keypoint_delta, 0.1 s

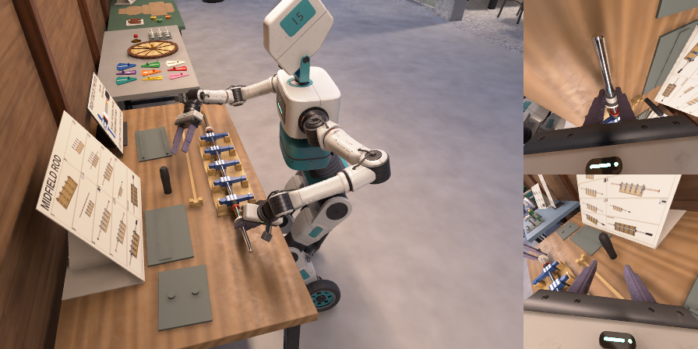R -353 877 1391, -22 56 -80, -73 44 52, 64. L -83 947 1009, -49 74 45, -87 -43 -24, 25. Base. Camera 994, -1 59 81, 100 2 0

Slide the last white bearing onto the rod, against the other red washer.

R500500500 L489500539522510507479488495 B500500500
